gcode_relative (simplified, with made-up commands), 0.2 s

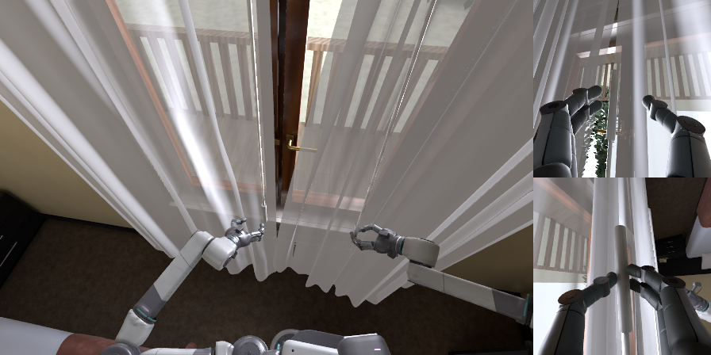R 495 -40 1203, 38 73 -57, -89 46 -1, 11, tips 0 -14 145, 12 14 146, -12 14 146. L 465 351 1200, 75 -24 -62, 31 95 0, 56, tips 0 37 146, 12 -36 147, -12 -36 147. Camera 37 187 2210, 54 12 -83, 18 -98 -3

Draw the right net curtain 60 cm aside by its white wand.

T1 G91 G1 X-4.1 Y-37.1 Z-0.2 A0.0 B0.1 C0.3 S0.0
T2 G91 G1 X1.1 Y-9.5 Z-0.2 A-0.1 B0.0 C6.8 S56.2
